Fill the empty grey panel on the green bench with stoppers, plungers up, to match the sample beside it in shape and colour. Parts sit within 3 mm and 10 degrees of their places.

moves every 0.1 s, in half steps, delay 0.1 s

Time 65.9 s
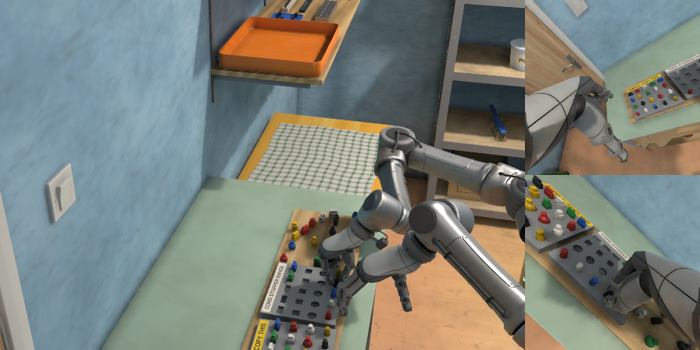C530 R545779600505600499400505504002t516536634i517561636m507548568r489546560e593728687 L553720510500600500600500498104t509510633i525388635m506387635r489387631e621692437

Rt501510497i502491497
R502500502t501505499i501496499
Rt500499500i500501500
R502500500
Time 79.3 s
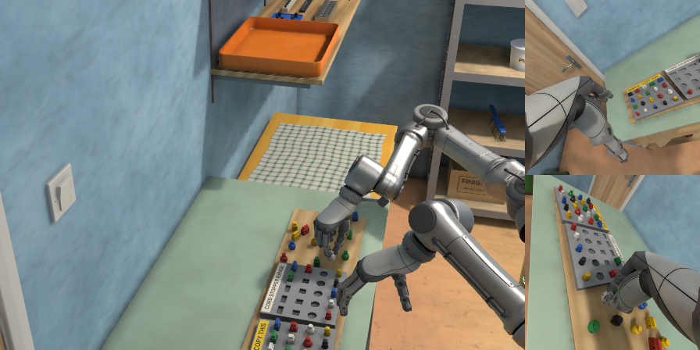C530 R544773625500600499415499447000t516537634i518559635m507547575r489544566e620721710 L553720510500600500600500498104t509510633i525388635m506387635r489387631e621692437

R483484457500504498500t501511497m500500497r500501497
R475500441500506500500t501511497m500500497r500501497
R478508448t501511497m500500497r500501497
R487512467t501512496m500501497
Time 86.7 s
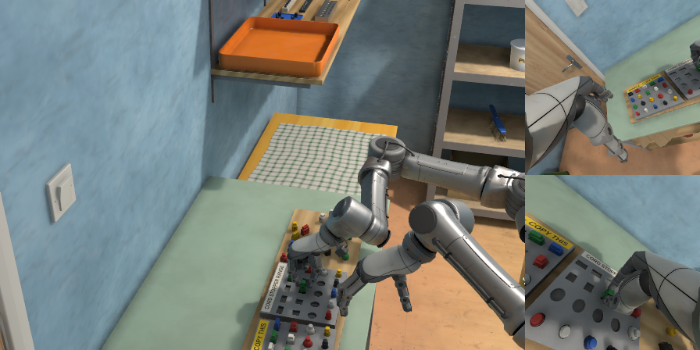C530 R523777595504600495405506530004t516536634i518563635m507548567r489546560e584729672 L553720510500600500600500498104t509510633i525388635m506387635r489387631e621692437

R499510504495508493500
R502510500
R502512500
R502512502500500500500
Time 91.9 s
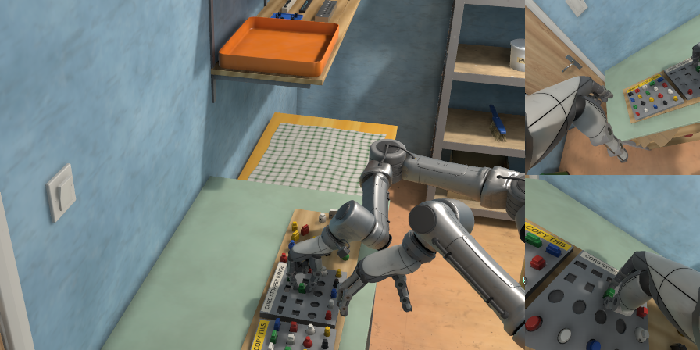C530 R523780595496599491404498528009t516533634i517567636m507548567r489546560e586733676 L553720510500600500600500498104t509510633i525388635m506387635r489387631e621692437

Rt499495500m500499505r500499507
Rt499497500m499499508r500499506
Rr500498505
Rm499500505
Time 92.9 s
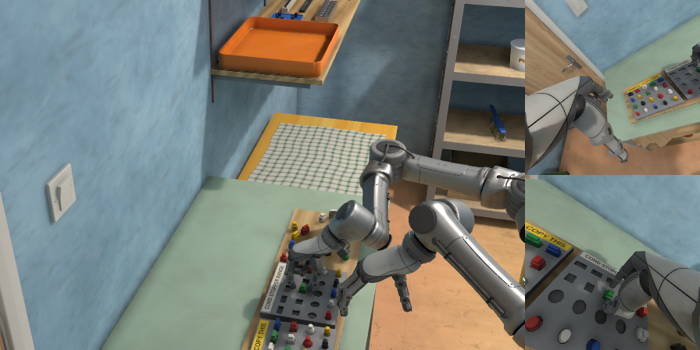C530 R523780595496599491404498528016t515527635i516573636m507546580r489543571e586733676 L553720510500600500600500498104t509510633i525388635m506387635r489387631e621692437

R502472500t500501500
R503452505
R507450521500498500500t500502500
R511462544502494500500
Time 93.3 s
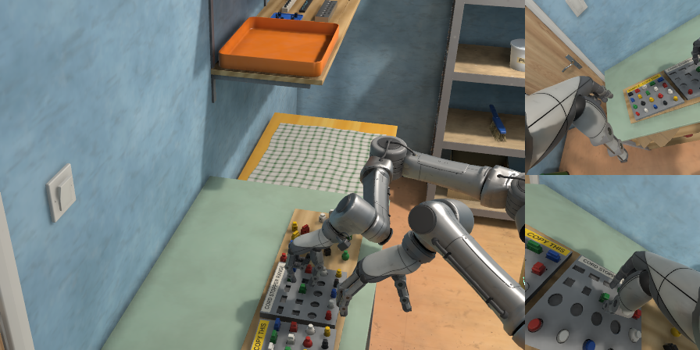C530 R523772597496599491404498528016t515528635i516573636m507546580r489543571e587729677 L553720510500600500600500498104t509510633i525388635m506387635r489387631e621692437

R518480576504488499500e544480564
R522492601507482497500e562480581
R526498612507480497500
R526500614506482499500
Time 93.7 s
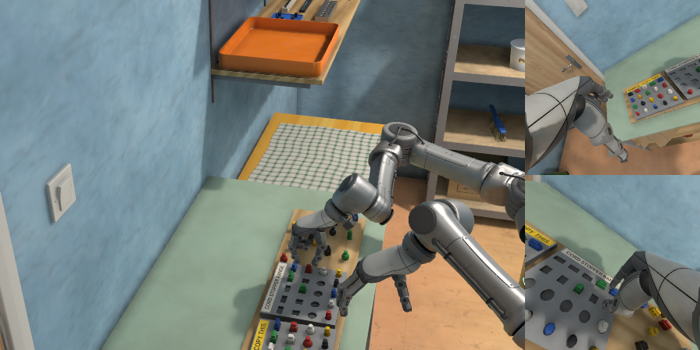C530 R527770616497600494401498516015t515529635i516573636m507546580r489543571e599725693 L553720510500600500600500498104t509510633i525388635m506387635r489387631e621692437

R526504612504482499500
R524508611505482497500
R524516611507482497500e584484558
R524520603507482497500
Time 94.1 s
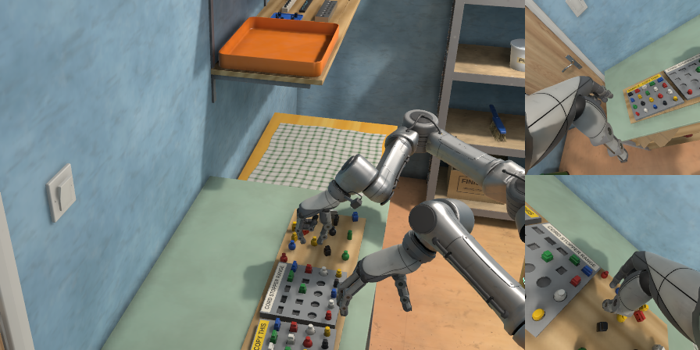C530 R532772639499600498400499503015t515529635i516573636m507546580r489543571e617723708 L553720510500600500600500498104t509510633i525388635m506387635r489387631e621692437

R518518576504488499500
R511512544502494500500
R505506519
hold
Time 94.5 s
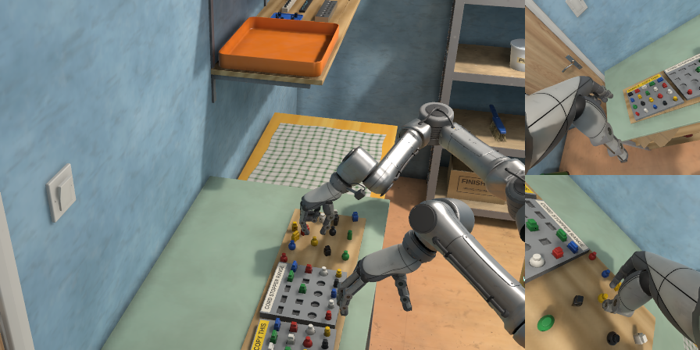C530 R535775651500600500400500497015t515529635i516573636m507546580r489543571e626721713 L553720510500600500600500498104t509510633i525388635m506387635r489387631e621692437

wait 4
R502498498
hold
hold
R500502498t500502500i500498500
R501518496t501505500i500495500
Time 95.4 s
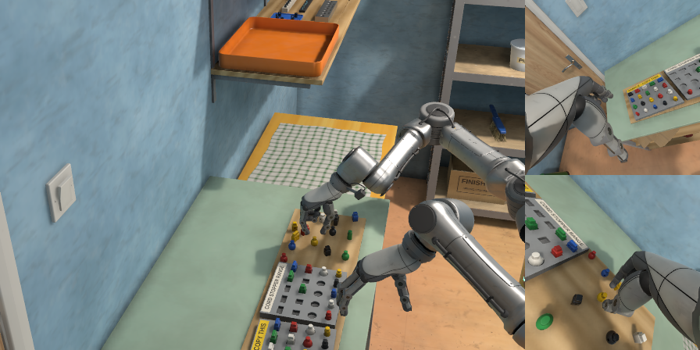C530 R535775651500600500400500497015t515529635i516573636m507546580r489543571e626722713 L553720510500600500600500498104t509510633i525388635m506387635r489387631e621692437

R501532494t501506500i500493500
R501524496t501506500i501493500
Rt501506500i501493500
Rt501506500i501493500
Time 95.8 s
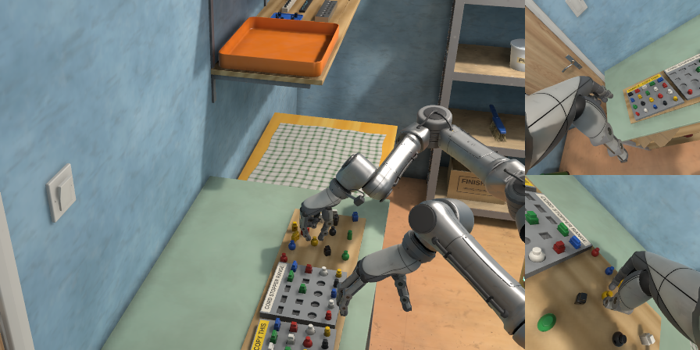C530 R534780650500600500400500497004t516535635i517566636m507547580r489543571e625724713 L553720510500600500600500498104t509510633i525388635m506387635r489387631e621692437

Rt501506500i501493500
Rt500502499i500497499
Rt501506497i501493497m500500499r500500499
R502500500t501511496i502489496m500500497r500500497
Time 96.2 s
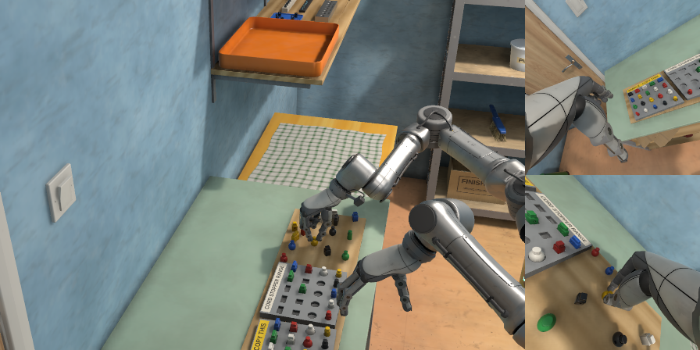C530 R534780650500600500400500497000t516538635i517562636m506547580r489543571e625724713 L553720510500600500600500498104t509510633i525388635m506387635r489387631e621692437

R502498500t501513496i502488496m500500496
R502490500t501512496r500500497
R502480500t501512496m500500497r500500497
R502458498t501512496m500500497r500500497
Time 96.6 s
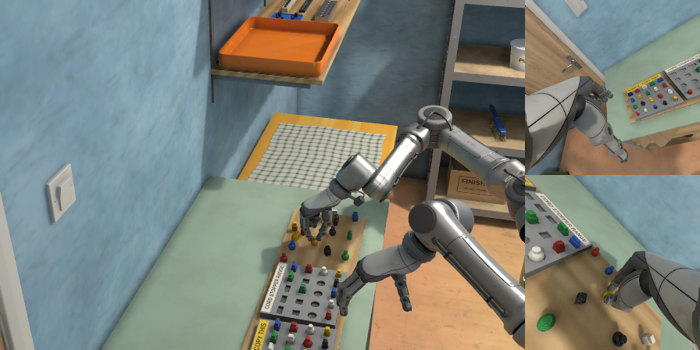C530 R534779650500600500400500497000t517539634i517561636m507547576r489543568e625723713 L553720510500600500600500498104t509510633i525388635m506387635r489387631e621692437

R503442496500498500500t501511497m500500497r500500497
R501446484t501511497m500500497r500501497
R500464464500496498500t501511497m500500497r500501497
R499480429500492498500t501512496m500500497r500501497e452496472
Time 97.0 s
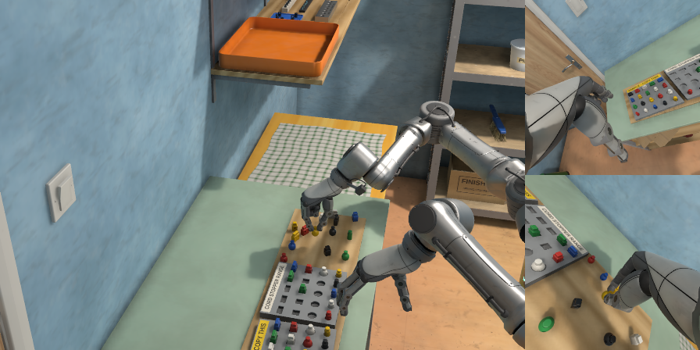C530 R534769648500600500400500496000t517539634i517561636m507547573r489544564e624720711 L553720510500600500600500498104t509510633i525388635m506387635r489387631e621692437

R498492398500490500500t501512496m500500497e435502461
R499498384500488500500t501512496m500501497r500501498e425510451
R499500382500488500500t501511496
R499500380500488500500t501511496m500501498r500502499
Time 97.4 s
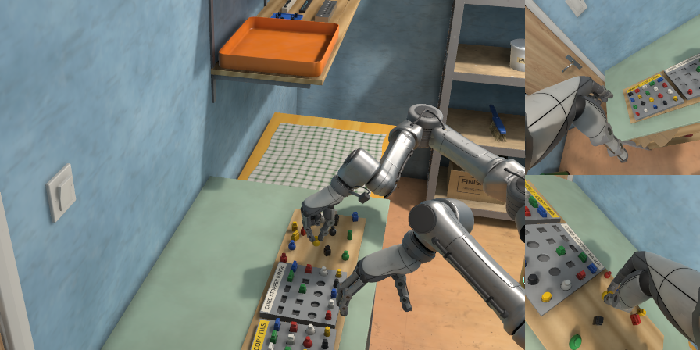C530 R534768627500600500401501488000t517539634i517561636m507548569r489545561e609721702 L553720510500600500600500498104t509510633i525388635m506387635r489387631e621692437

R499502382500488502500t501511496
R499506382500488502500t501511497
R500508389500488500500t501511497
R500506415500490500500t501511497e451510441
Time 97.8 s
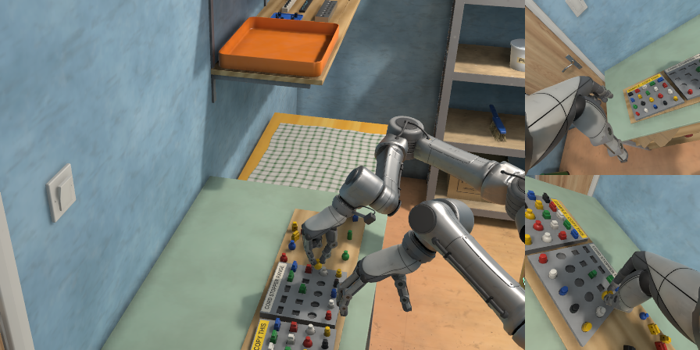C530 R533769602500600501402500480000t517539634i517561636m507549568r489547560e594724687 L553720510500600500600500498104t509510633i525388635m506387635r489387631e621692437

R501508447498494500500t501512496e472506463
R502520478t501512496e487512482
R503534494t501512496
R502526502t501511496i502488495
